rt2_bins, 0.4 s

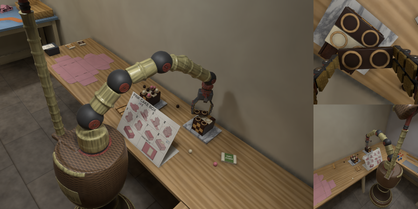R 701 -337 154, 0 0 -100, -45 90 0, 101. Base. Camera -502 -670 1222, 66 38 -65, 54 -84 7

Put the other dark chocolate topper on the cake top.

0 120 111 126 128 128 40 69 128 128 128
